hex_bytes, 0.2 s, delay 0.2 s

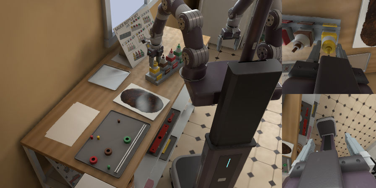R 516 903 1376, 0 100 0, 99 0 12, 94. L 92 1037 1400, -1 100 0, -75 -1 -66, 47. Base. Camera 1165, 0 68 73, 100 0 0

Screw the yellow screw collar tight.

7FB8017FF8008008000008037FD7F57FE80936F809800800800
